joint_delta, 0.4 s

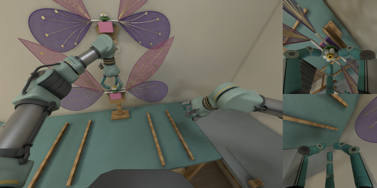R joints 97 64 -88 131 94 -91 98, 496 -266 217, 56 9 -82, 83 -4 56, 23, tips 0 -19 146, 17 10 146, -16 9 146. L joints 100 19 -76 57 142 -140 -93, 621 166 293, 2 1 -100, 100 -9 2, 47, tips 0 31 132, 27 -16 133, -28 -16 133. Torso joints 323. Base. Head 0 34. Camera 115 -1 596, 82 0 -57, 0 -100 0

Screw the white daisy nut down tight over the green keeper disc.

R500500500501500499501501t500499500i501500500m500500500 L554606466752532579689499t500500500i500500500m500500500 B500500500
